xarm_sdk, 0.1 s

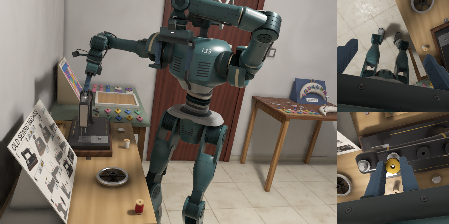R 353 -406 285, 14 -16 -98, -76 -65 0, 24. L 414 44 486, 0 0 -100, 0 -100 0, 110. Base. Camera 1323 478 641, -86 -40 -32, -46 88 13
right.set_servo_cartesian([352.7, -405.6, 285.3, 179.9, -12.4, -49.5])
right.set_gripper_position(183)
left.set_servo_cartesian([414.3, 44.1, 486.1, 180.0, 0.0, 0.0])
left.set_gripper_position(850)
base.move(0.0, 0.0, 0.0)

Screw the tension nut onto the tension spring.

right.set_servo_cartesian([352.7, -405.6, 280.3, 179.9, -12.4, -49.5])
right.set_gripper_position(95)
left.set_servo_cartesian([414.4, 44.3, 485.9, 180.0, 0.0, 0.0])
base.move(0.2, 0.1, 0.0)
